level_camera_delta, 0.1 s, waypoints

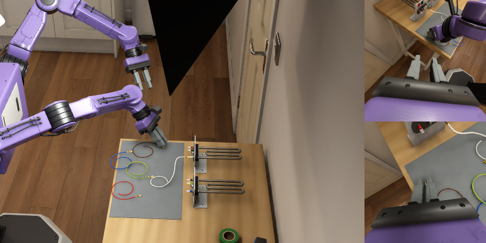R -38 1378 1614, 56 79 -25, -39 -1 -92, 10. L -111 1261 1805, 34 67 -66, -89 0 -45, 28. Camera 2205, 2 62 78, 100 -3 0

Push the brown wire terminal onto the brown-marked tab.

R500506500500500500499 L500500499
